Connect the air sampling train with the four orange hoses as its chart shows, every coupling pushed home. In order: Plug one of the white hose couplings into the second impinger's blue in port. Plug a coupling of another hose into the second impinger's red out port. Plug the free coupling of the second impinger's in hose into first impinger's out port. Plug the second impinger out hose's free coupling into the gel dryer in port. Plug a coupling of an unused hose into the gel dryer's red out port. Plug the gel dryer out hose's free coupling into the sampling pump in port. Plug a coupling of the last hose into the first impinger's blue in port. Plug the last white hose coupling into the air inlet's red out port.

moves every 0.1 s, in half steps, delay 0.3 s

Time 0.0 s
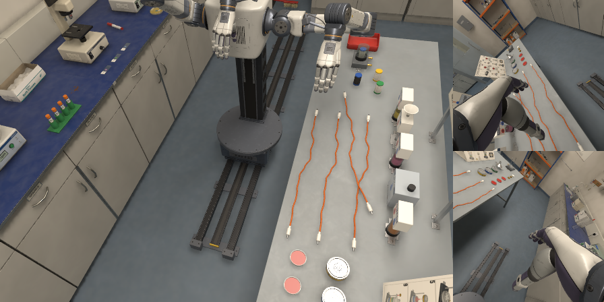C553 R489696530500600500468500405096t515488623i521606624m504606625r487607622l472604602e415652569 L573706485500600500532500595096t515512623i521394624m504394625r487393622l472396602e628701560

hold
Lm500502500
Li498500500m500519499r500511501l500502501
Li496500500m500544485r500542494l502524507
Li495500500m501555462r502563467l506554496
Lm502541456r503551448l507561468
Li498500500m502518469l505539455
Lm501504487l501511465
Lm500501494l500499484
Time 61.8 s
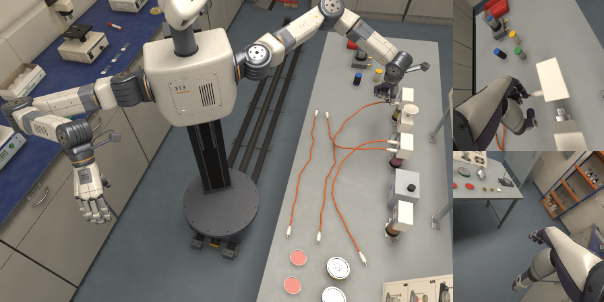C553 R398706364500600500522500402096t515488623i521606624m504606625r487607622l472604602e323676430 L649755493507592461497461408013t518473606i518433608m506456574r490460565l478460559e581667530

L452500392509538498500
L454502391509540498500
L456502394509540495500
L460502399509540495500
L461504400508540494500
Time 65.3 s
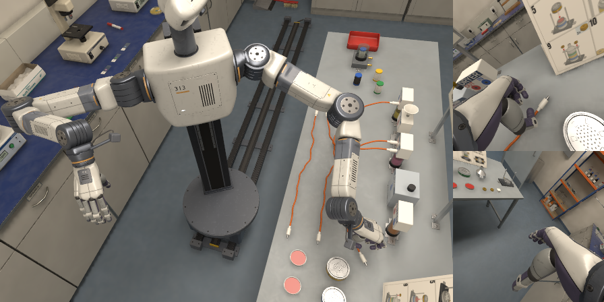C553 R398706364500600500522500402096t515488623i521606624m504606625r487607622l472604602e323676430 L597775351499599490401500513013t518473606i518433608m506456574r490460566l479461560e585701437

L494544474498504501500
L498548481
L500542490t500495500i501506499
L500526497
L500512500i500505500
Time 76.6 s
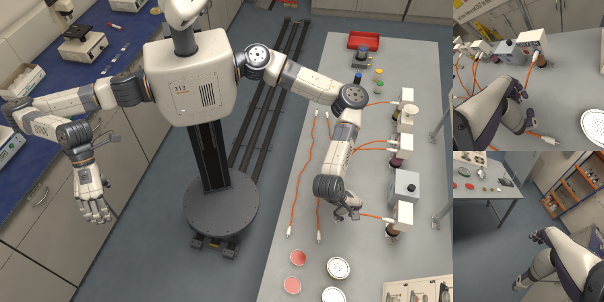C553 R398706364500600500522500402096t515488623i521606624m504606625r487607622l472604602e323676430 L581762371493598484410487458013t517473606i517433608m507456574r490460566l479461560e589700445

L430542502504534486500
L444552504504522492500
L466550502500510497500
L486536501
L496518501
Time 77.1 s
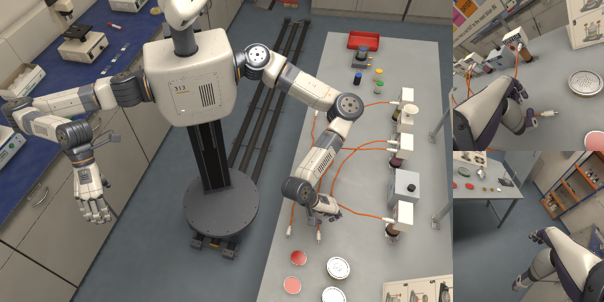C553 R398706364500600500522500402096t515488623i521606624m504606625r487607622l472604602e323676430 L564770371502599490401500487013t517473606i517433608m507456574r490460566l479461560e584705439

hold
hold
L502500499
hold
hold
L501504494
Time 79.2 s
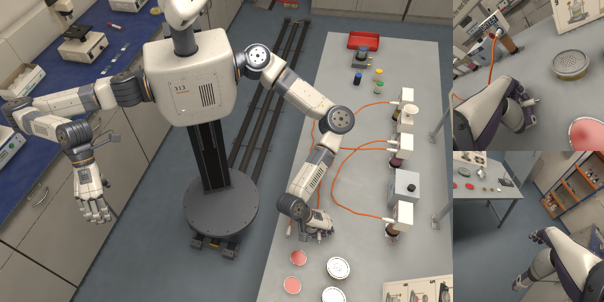C553 R398706364500600500522500402096t515488623i521606624m504606625r487607622l472604602e323676430 L563786366501599489400500490005t517468606i518441608m507456574r490460566l479461560e579711435

Lt502487493i503512492m500500497l501500497
Lt502486494i503514493m500500497r500500497l501500497
Lm500500497r500500497
Lm500500497l500500498
Lm500500497r500500497l500500498
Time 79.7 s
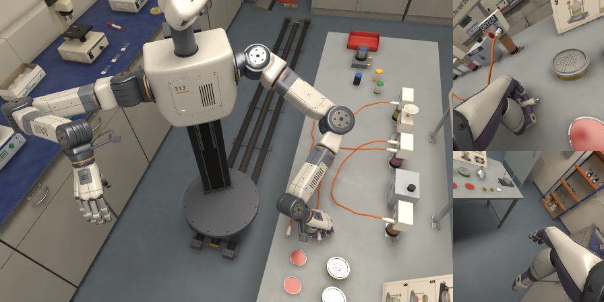C553 R398706364500600500522500402096t515488623i521606624m504606625r487607622l472604602e323676430 L563786366501599490400500490001t518466605i519442606m507456571r490460563l479461557e578711435

hold
Lm500500497r500499497l500499498
L500494500
L500482500501498502500t501486492m500500497l500499498
L503466500501490504500m500499498r500499498l500499499
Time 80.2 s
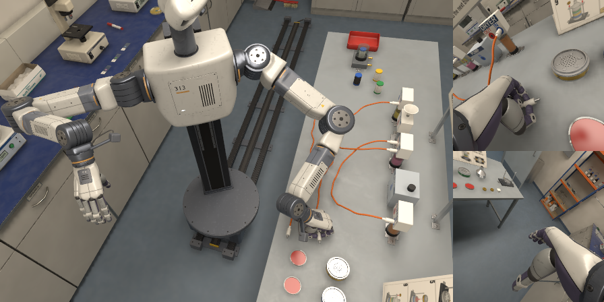C553 R398706364500600500522500402096t515488623i521606624m504606625r487607622l472604602e323676430 L563786366501599489400500490001t518466606i519443607m507456567r490460559l479461554e579711435

L505456503501478507500
L507452505500470510500
L508454507500464513500r499498499l500499499
L512458508500462513500
L514462512500462513500
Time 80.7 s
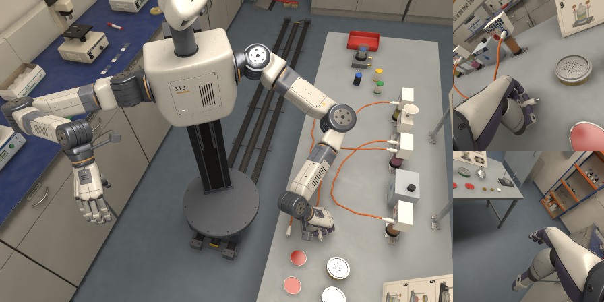C553 R398706364500600500522500402096t515488623i521606624m504606625r487607622l472604602e323676430 L563779367499599490402497481002t518465606i518443607m507455563r490459556l478459551e580709435

L516464513497462512500
L518468513497462512500
L518470513497462512500e516482513
L520474515496462511500e518474513
L521476517494462512500e519476518
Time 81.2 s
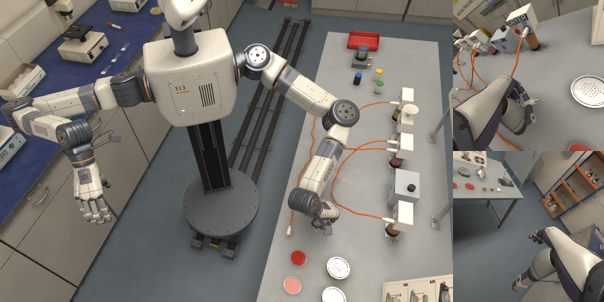C553 R398706364500600500522500402096t515488623i521606624m504606625r487607622l472604602e323676430 L566770369492599487414486452002t517465605i518443607m507455563r490457556l478458551e582706437

L522480518494462512500e519484523
L526480520493462511500
L528484522493462511500
L528486522490462510500
L527488524490462510500
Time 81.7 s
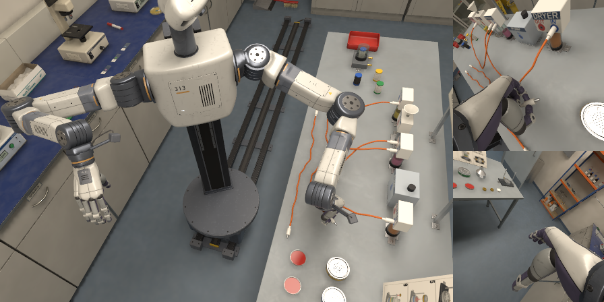C553 R398706364500600500522500402096t515488623i521606624m504606625r487607622l472604602e323676430 L571764373487597479435476428002t517465605i518443607m507455563r490457556l478458551e587702441

L528490526490464510500
L528488529492464509500
L531486532491462508500
L532484533489462506500
L536486532491470505500
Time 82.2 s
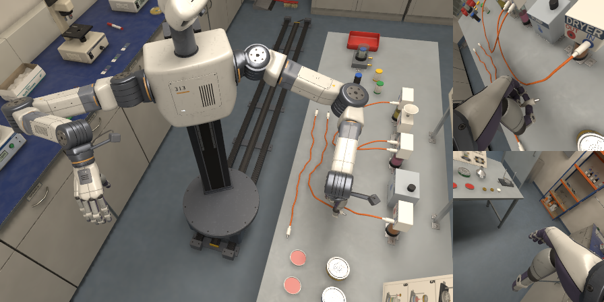C553 R398706364500600500522500402096t515488623i521606624m504606625r487607622l472604602e323676430 L577761377487594469460466415002t517465605i518443607m507455563r490457556l478458551e591700449

L541494526494484502500
L537502517498494501500
L522504505
L507504499
L502502499500500500500
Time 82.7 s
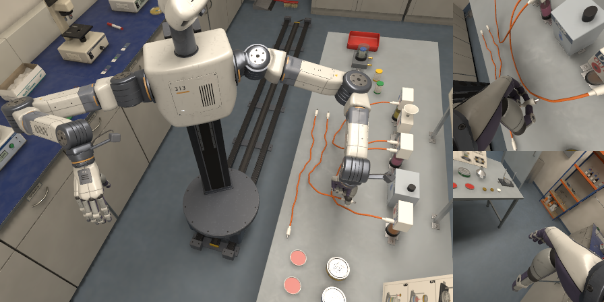C553 R398706364500600500522500402096t515488623i521606624m504606625r487607622l472604602e323676430 L585757384493591459485459410002t517465605i518443607m507455563r490457556l478458551e595697460

hold
hold
L531504491499494498500
L562510478499490498500
L586512470500490500500
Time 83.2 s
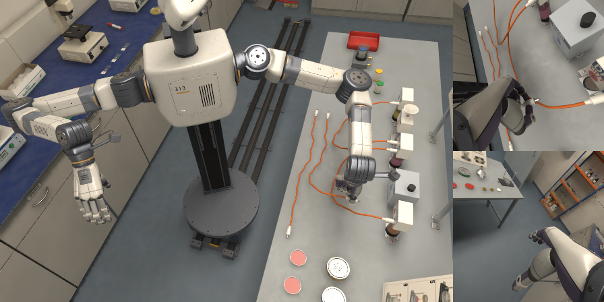C553 R398706364500600500522500402096t515488623i521606624m504606625r487607622l472604602e323676430 L588758385493591459485458410002t517465605i518443607m507455563r490457556l478458551e595697461

L586512470500496500500
L572510478
L550506486
L525502493
L510500497
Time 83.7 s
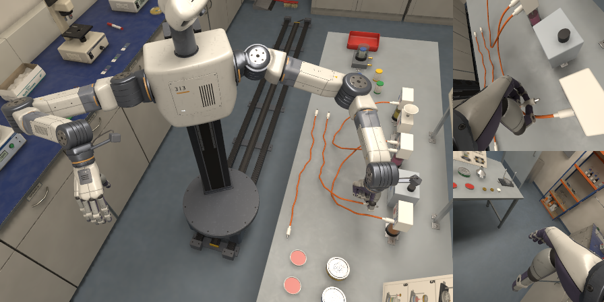C553 R398706364500600500522500402096t515488623i521606624m504606625r487607622l472604602e323676430 L604761380495591459490458410002t517465605i518443607m507455563r490457556l478458551e594698457

Lt502487493
hold
hold
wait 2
L513502494500498500500
L528502490
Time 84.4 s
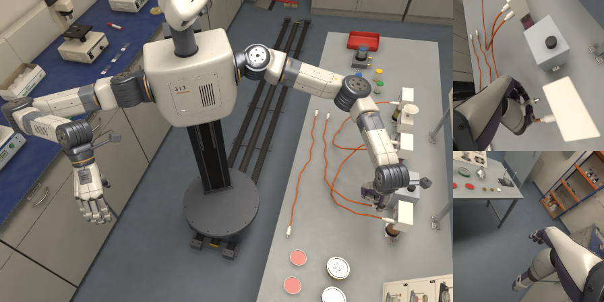C553 R398706364500600500522500402096t515488623i521606624m504606625r487607622l472604602e323676430 L609761378495591458490458410002t518465606i518443607m507455563r490457556l478458551e593698454

L534500488502498499500
L528500490
L521500491
L516500495
L513500497
hold
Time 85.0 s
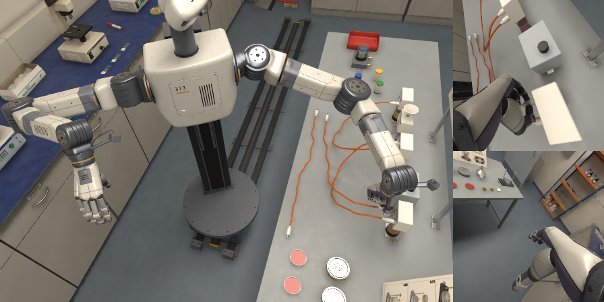C553 R398706364500600500522500402096t515488623i521606624m504606625r487607622l472604602e323676430 L615761376496591459491459409002t518465606i518443607m507455563r490457556l478458551e592698451

hold
hold
L509500498
hold
L510500497498498501500t505480488i505520485l500500501
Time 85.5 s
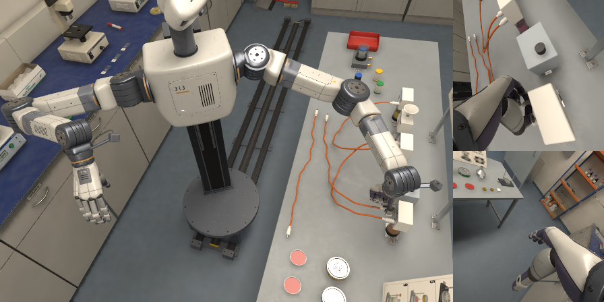C553 R398706364500600500522500402096t515488623i521606624m504606625r487607622l472604602e323676430 L616761376496591459490459409001t516465605i518443608m507455563r490457556l478458551e591698449

L516500495500496503500t506475483i506524480
L521500494501494504500t506475483i506525480
L522498492501492504500t507474483i507526479l501500500
L525498493500490503500
L529500492500490503500t507475482
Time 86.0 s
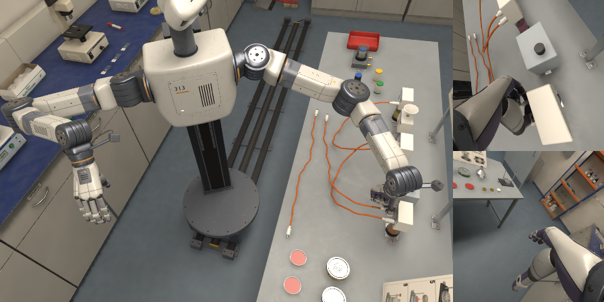C553 R398706364500600500522500402096t515488623i521606624m504606625r487607622l472604602e323676430 L616761375496591459492459409000t516464605i518443607m507455563r490457556l478458551e591698449

L531500493
L526502494501496502500
hold
hold
L517502496
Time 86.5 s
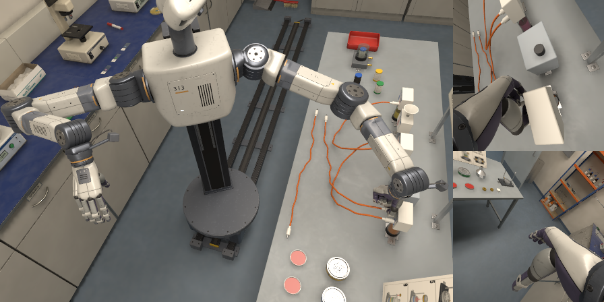C553 R397706364500600500522500402096t515488623i521606624m504606625r487607622l472604602e323676430 L618761375496591460499459409000t511462604i518442608m507455563r490457556l478458551e590698445

hold
hold
L519502495498498501500
L521502494500496503500
L510502497499502498500
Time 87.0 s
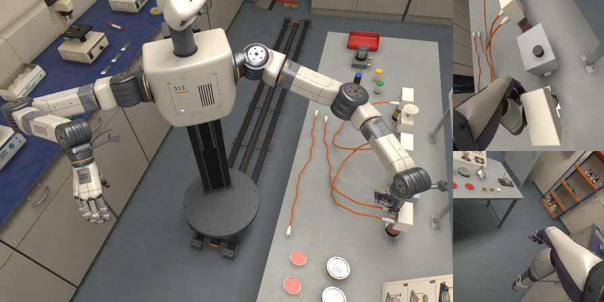C553 R398706364500600500522500402096t515488623i521606624m504606625r487607622l472604602e323676430 L619761374496591460499460408000t511462604i518442608m507455563r490457556l478458551e589698444

L500502503498510494500
L492504506498514494500
L488504507499512496500t507481488i505522486
Lt501492496i501508496
L488502504t498500499i500499500
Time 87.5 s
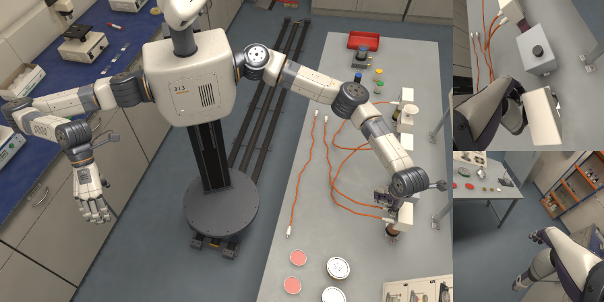C553 R398706364500600500522500402096t515488623i521606624m504606625r487607622l472604602e323676430 L619761375497591459496459409000t512462604i518442608m507455563r490457556l478458551e590698446

L490502503t499502499i500496500
Lt498504500i499495500
Lt501509502i499491499m500501505r500502504l501502502
Lt504510503m500502507r500501503l500501503
Lt505505501i500497500m500502508r500502507l501502506
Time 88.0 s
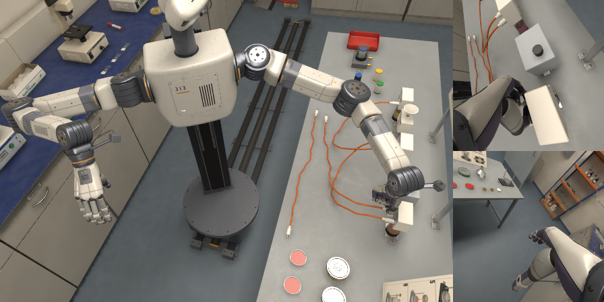C553 R398706364500600500522500402096t515488623i521606624m504606625r487607622l472604602e323676430 L617761375496591459492459409004t512466604i518439608m507455563r490457556l478458551e591698449

Lt504500500m499500506r500500504l500500504
Lr500500504l500500502
L501498502m500499502r500500502l500500502
L500488510r500500502
L499476524m500500501r500500502
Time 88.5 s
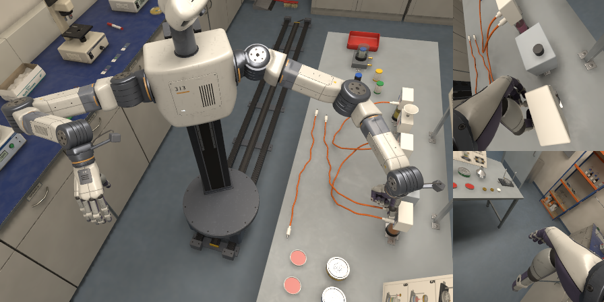C553 R398706364500600500522500402096t515488623i521606624m504606625r487607622l472604602e323676430 L617761376496591459492459409013t517473606i518433608m506457573r490459563l478460557e591698449

L493470552502496499500l501500501
L484474579504490499500r500501501
L476488601507484499500
L472500609510478500500l500501501
L472512612512474498500
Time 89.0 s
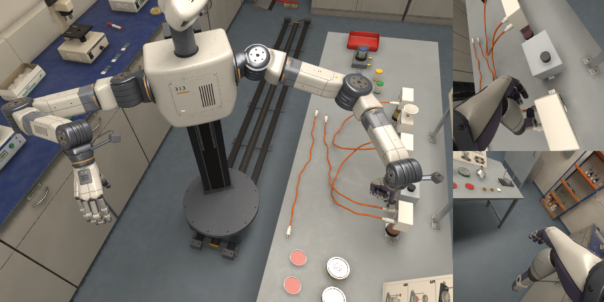C553 R398706364500600500522500402096t515488623i521606624m504606625r487607622l472604602e323676430 L617757382498591459493459409013t517472606i518433608m506457574r490459565l479460559e594696454

L471516611513470497500
L471516611514470499500
L469514612514468502500
L471512611515466503500
L471512611517466502500
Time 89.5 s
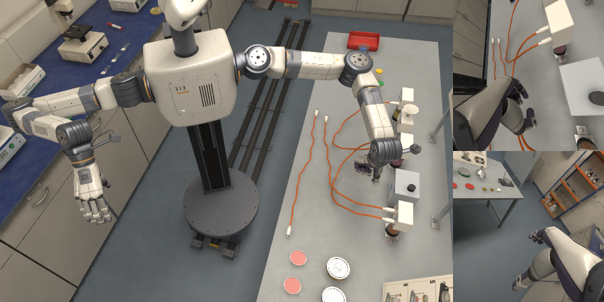C553 R398706364500600500522500402096t515488623i521606624m504606625r487607622l472604602e323676430 L610759412508595469513468406013t517472606i518433608m506457574r490460566l478461560e599689480

L474510611517466502500
L472508612515464503500
L474506611514464504500
L472506612515466506500
L474506611515468506500
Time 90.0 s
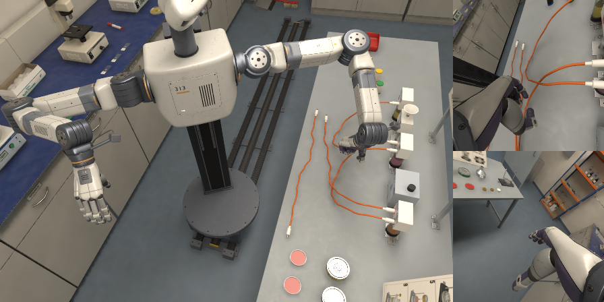C553 R398706364500600500522500402096t515488623i521606624m504606625r487607622l472604602e323676430 L603761439514598484540480411013t517472606i518433608m506457574r490460566l478461560e598678495

L474508611515468506500e480452549
L475510612512468506500
L474512611511470507500
L474514611511474507500
L474518611511478507500
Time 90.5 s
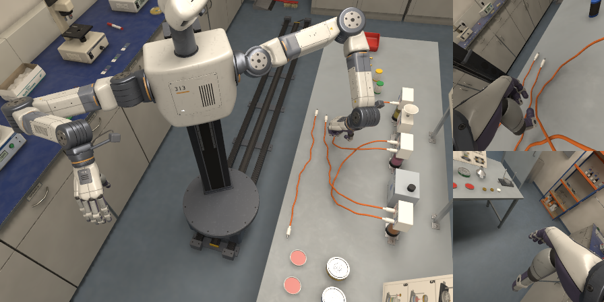C553 R398706364500600500522500402096t515488623i521606624m504606625r487607622l472604602e323676430 L597763464513599499562491422013t517472606i518433608m506457574r490460566l478461560e594667505

L475526610507484505500
L477534603504488505500e485478517
L481540579501494502500e493494511
L489540553
L494530525
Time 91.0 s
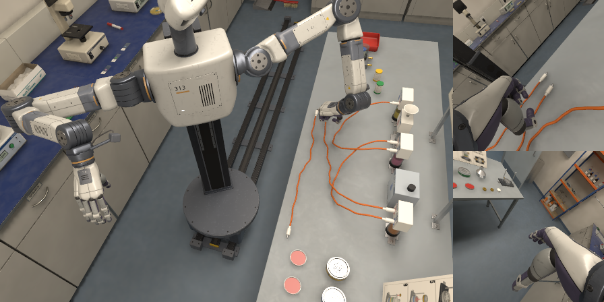C553 R398706364500600500522500402096t515488623i521606624m504606625r487607622l472604602e323676430 L590769494507599508577500436013t517472606i518433608m506457574r490460566l478461560e589655514

L499516508
hold
hold
hold
L503504503
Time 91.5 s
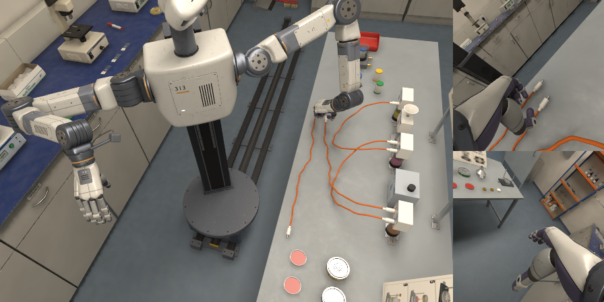C553 R398706364500600500522500402096t515488623i521606624m504606625r487607622l472604602e323676430 L588775501507599508577500436013t517472606i518433608m506457574r490460566l478461560e589656514

L506508508
L513518516500498500500
L518526519
L517536517500496500500
L513542516
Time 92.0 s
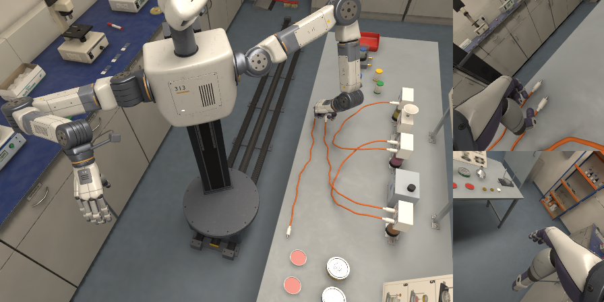C553 R398706364500600500522500402096t515488623i521606624m504606625r487607622l472604602e323676430 L589776502507599508577500436013t517472606i518433608m506457574r490460566l478461560e589657513

L508540509
L504532505t500495500i500505500
L500518500
Li500505500
L499502498i500505500
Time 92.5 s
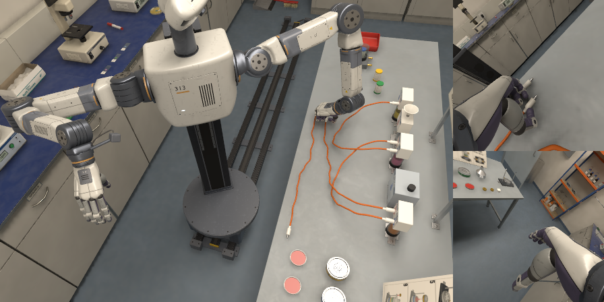C553 R398706364500600500522500402096t515488623i521606624m504606625r487607622l472604602e323676430 L592784505507599508579500438013t517472606i518433608m506457574r490460566l478461560e592662510

Li500505500
L500502500501498502500t500501499i500502499
Lt501494496i501507496m500500498r500500498l501499498
L502502499500500500500t502488493i503511493m500500497r500500497
Lt502487493i503512493m500500497l501500497
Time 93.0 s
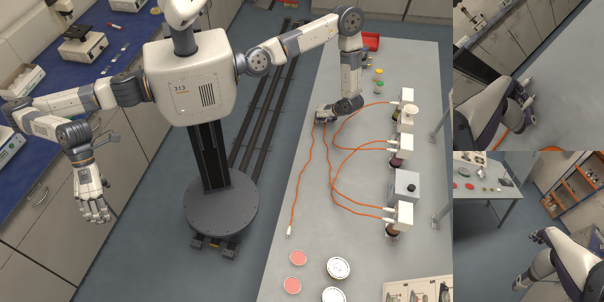C553 R398706364500600500522500402096t515488623i521606624m504606625r487607622l472604602e323676430 L592786505507599508579500438005t517468607i518440608m506457574r490460566l478461560e593664509

Lt502486494i502513494m500500497r500500497l501500497
Lt502487495m500500497r500500497
Li499513494m500500497l500500498
Lt503487494m500500497r500500497l500500498
Li500513492m500500497l500500498
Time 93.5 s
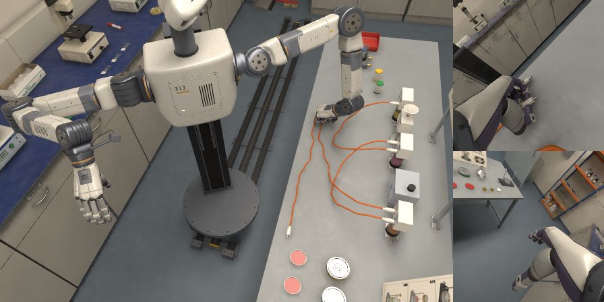C553 R398706364500600500522500402096t515488623i521606624m504606625r487607622l472604602e323676430 L592786505507599508579500438000t517465605i523443607m506457569r490460562l479461556e593664509

hold
Lm500500497r500499498l500499498
hold
L500492500
L500478497i503513493m500499499r500499499l500499499
L502456486499506498500
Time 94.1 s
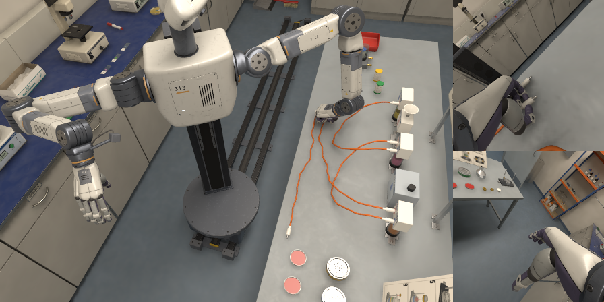C553 R398706364500600500522500402096t515488623i521606624m504606625r487607622l472604602e323676430 L592786505506599508579500438001t517465605i518442607m506457565r490460558l479460552e593664509

L501436466496516495500
L503428446495528494500t504486493m500499499r499499499e478462528
L505434432494534492500
L507450425491538492500
L507462423491540492500
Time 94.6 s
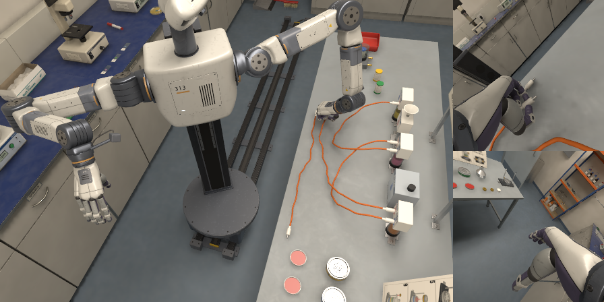C553 R398706364500600500522500402096t515488623i521606624m504606625r487607622l472604602e323676430 L592777501509599506574498433001t517465605i518442607m506456563r490458557l478459551e589657513

L506470424489540493500
L504476428489538493500
L505480429488540494500
L505484429488540494500
L505488429489540496500
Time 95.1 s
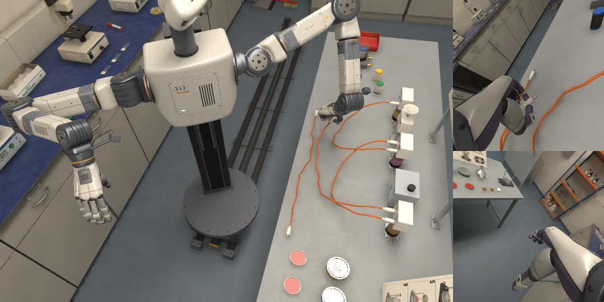C553 R398706364500600500522500402096t515488623i521606624m504606625r487607622l472604602e323676430 L594766485515599497552489415002t518465606i518442607m506455562r490458556l478459551e589655514

L505492429489538496500
L505494429488538497500
L505496429486540498500e510526490
L505500429487540500500
L504504428487540500500
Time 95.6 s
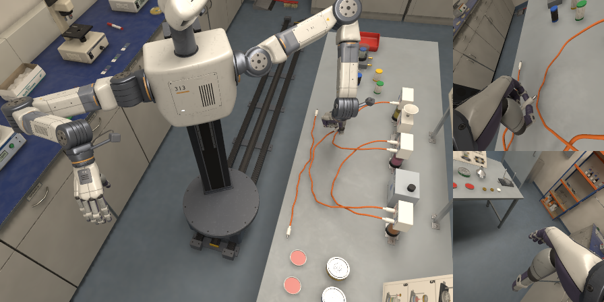C553 R398706364500600500522500402096t515488623i521606624m504606625r487607622l472604602e323676430 L595762465515597481518478404002t518465606i518442607m506455562r490458556l478459551e591659510

L504506425487538500500
L503510421487538500500
L502514416486540501500
L501518412487540503500
L503522405490536503500
